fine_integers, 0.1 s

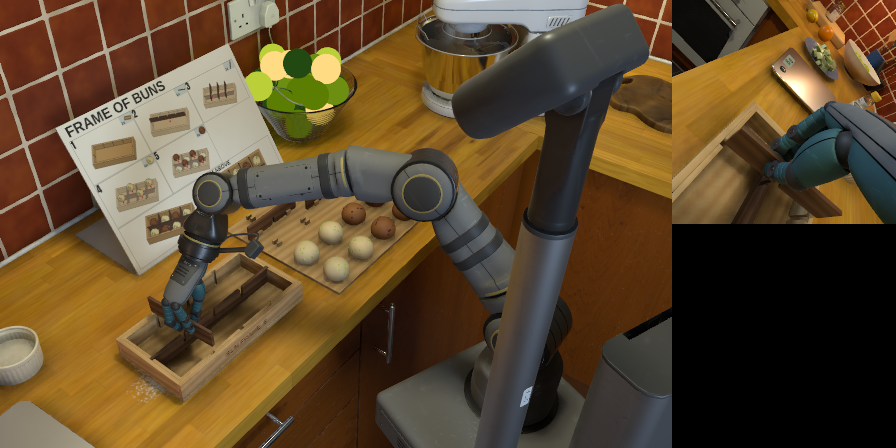R 371 415 80, 0 0 -100, -37 93 0, 1, tips 13 30 104, 21 43 106, 6 44 106. Base. Camera -422 614 927, 67 -39 -63, -51 -86 0
37093,41453,8023,5851,-30840,-16,100,1306,3035,10444,2114,4344,10600,588,4446,10556,0,0,0

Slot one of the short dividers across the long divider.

37109,41437,8047,5700,-30802,-98,0,1378,3788,10170,1923,3844,10386,526,4092,10375,13,2,-1
